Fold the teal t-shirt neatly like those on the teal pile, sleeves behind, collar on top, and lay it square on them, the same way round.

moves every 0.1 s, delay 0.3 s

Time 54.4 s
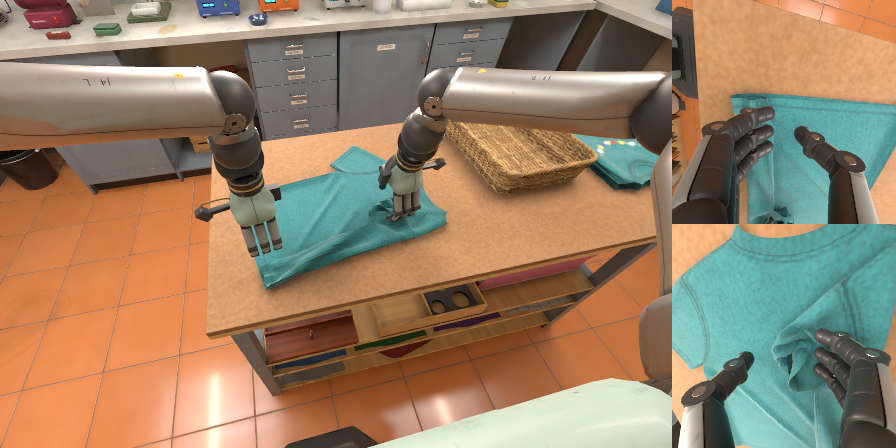C550 R532636389490597523536525410069t500456645i523543647m500542647r477543647e594543328 L460627352500600500463500593023t500521645i523481646m500481646r477481647e411529303

R495499512
R495498512
R495498512
R495498512
R496499511
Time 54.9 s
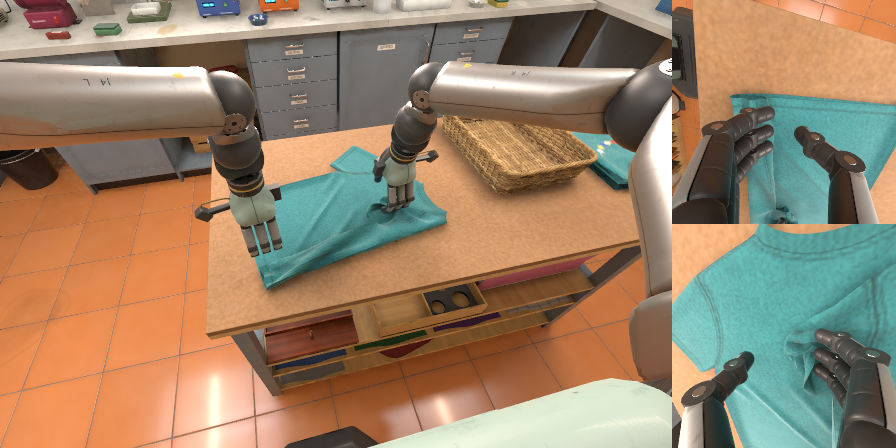C550 R530636396490597523536525410069t500456645i523543647m500543647r477543647e588544330 L460627352500600500463500593023t500521645i523481646m500481646r477481647e411529303

R496499511
R495499511
hold
R499499501
hold
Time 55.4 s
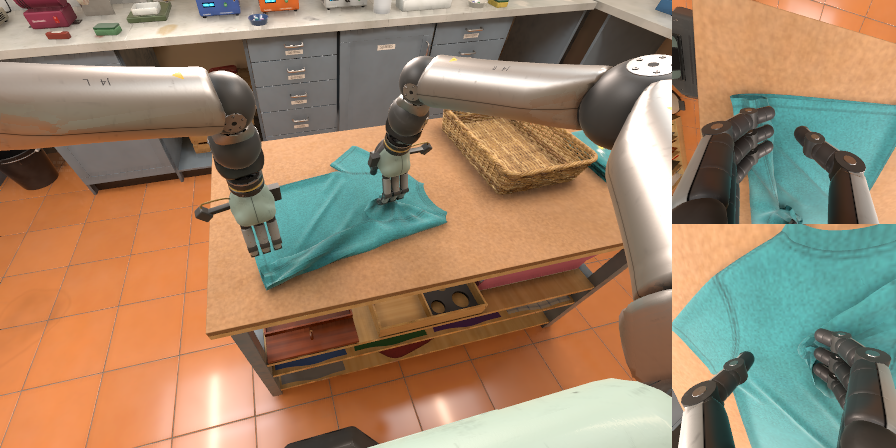C550 R528636403490597523537525410069t500456645i523543647m500543647r477543647e582545333 L460627352500600500463500593023t500521645i523481646m500481646r477481647e411529303

hold
R499497499
R498495501
R497495505
R496496508
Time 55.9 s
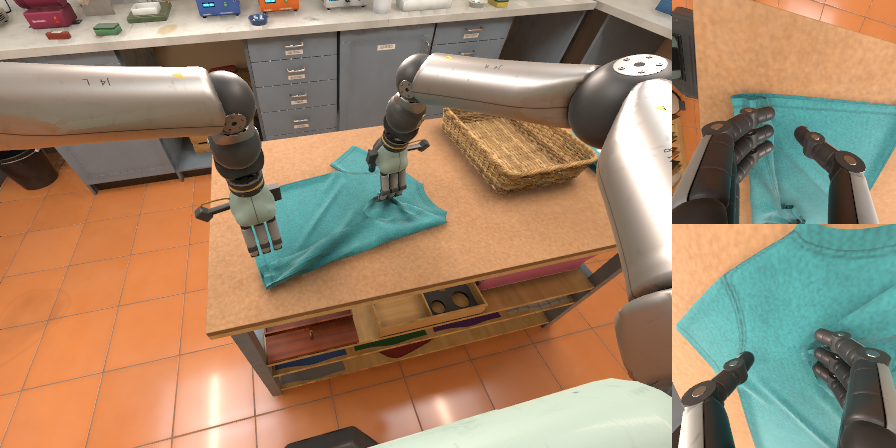C550 R527636405490597524537526410069t500456645i523543647m500543647r477543647e580545333 L460627352500600500463500593023t500521645i523481646m500481646r477481647e411529303

R496498510
R496499511
R495499512
R496499512
R496498511
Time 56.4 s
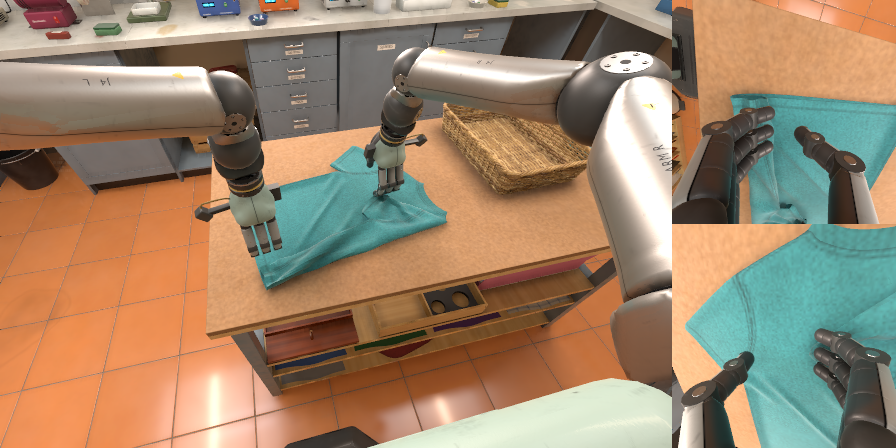C550 R526635409490597523536525410069t500456645i523543647m500543647r477543647e576545335 L460627352500600500463500593023t500521645i523481646m500481646r477481647e411529303

R496496511
R495492510
R496488507
R497484503
R499482500
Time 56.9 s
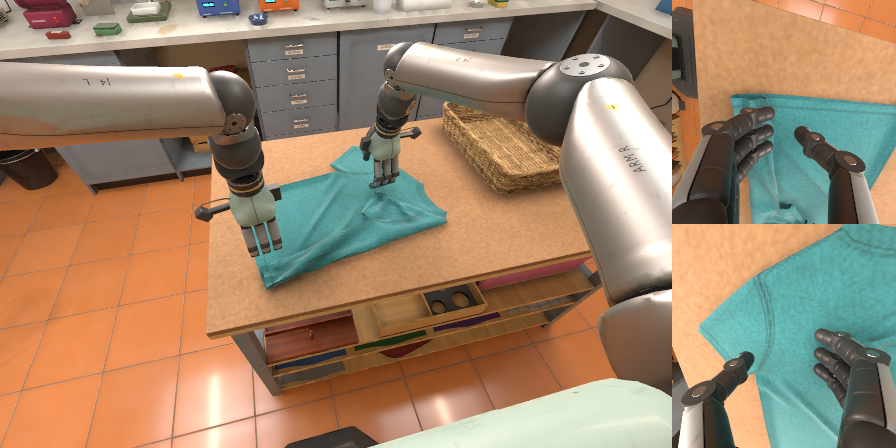C550 R524634416490597523537525410069t500456645i523543647m500543647r477543647e567546336 L460627352500600500463500593023t500521645i523481646m500481646r477481647e411529303

R501482497
R501485497
R500491497
hold
hold
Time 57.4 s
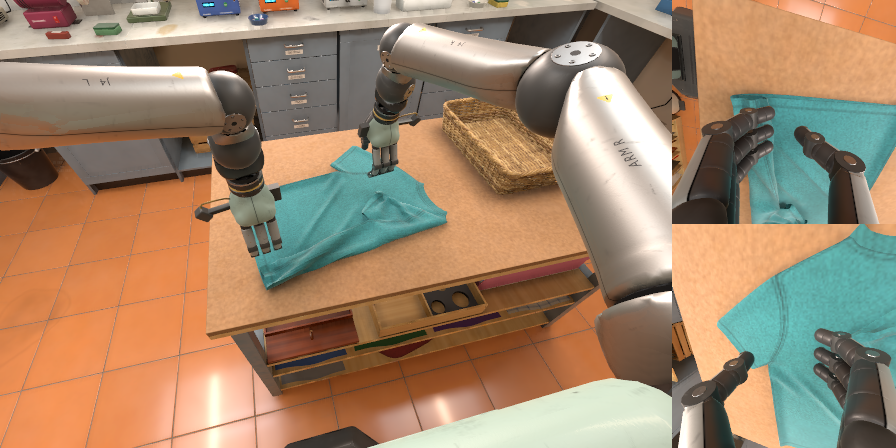C550 R523627418490597524537526410069t500456645i523543647m500543647r477543647e564542336 L460627352500600500463500593023t500521645i523481646m500481646r477481647e411529302

hold
B503498502
B511492508
B522483517
B533475524
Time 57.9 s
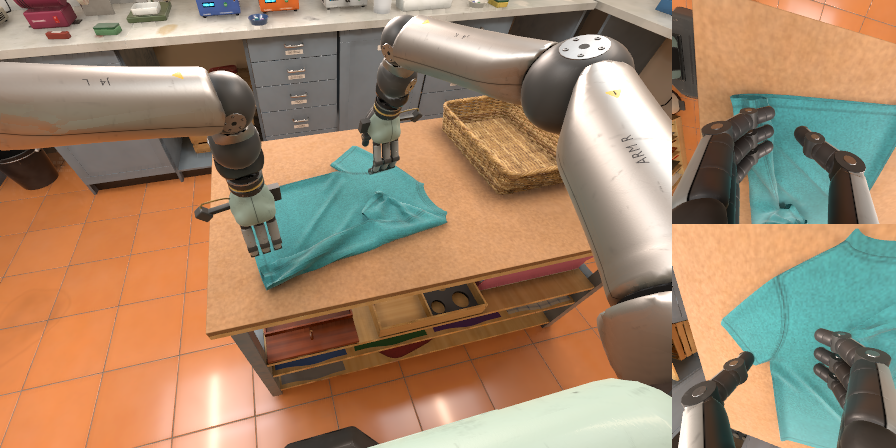C550 R523625418490597524536526410069t500456645i523543647m500543647r477543647e565541336 L460627352500600500463500593023t500521645i523481646m500481646r477481647e411529303

R502503503500500500500 B541470529
B544468532
B543468532
B539471529
B532477524
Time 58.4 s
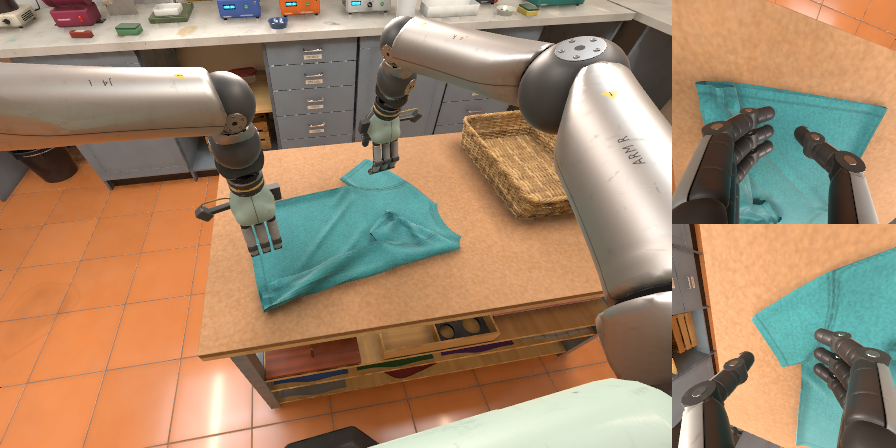C550 R523625418490597524537526411069t500456645i523543647m500543647r477543647e564541333 L460628353500600500463500593023t500521645i523481646m500481646r477481647e411529301

B522484517
B510492508
hold
hold
hold
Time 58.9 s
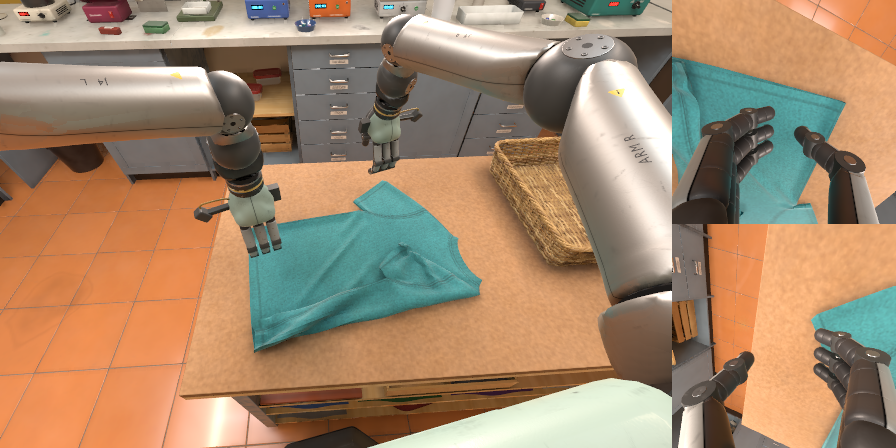C550 R523625417490597524536526410069t500456645i523543647m500543647r477543647e565541334 L460628351500600500463500593023t500521645i523481646m500481646r477481647e411529300

R500502500
hold
hold
hold
hold
